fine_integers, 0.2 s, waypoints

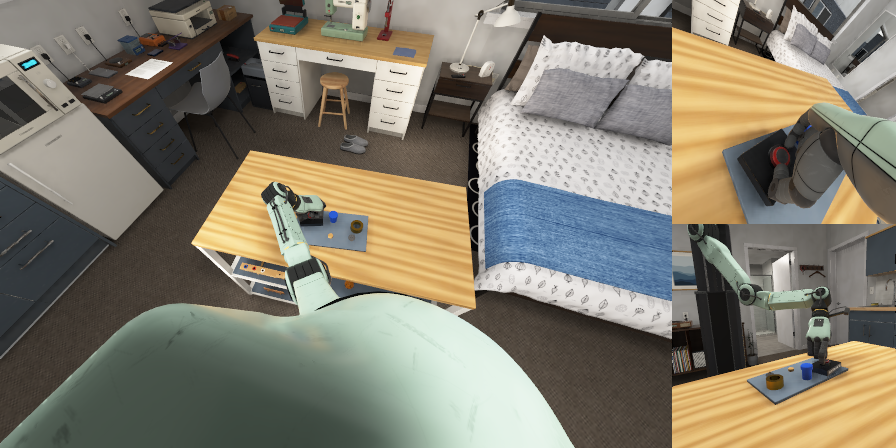R 536 446 38, -1 -1 -100, 85 -53 0, 18, tips 22 30 129, 23 82 131, 8 52 84, -13 49 74. Camera 102 57 884, 46 28 -84, 53 -85 1
53626,44565,3763,27418,15202,-201,1751,2199,3040,12871,2277,8177,13053,789,5226,8388,-1337,4933,7425

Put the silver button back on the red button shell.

53652,44555,4298,27549,14957,-228,1940,2199,2840,12871,2277,8377,13053,789,5226,8888,-1337,4857,7867
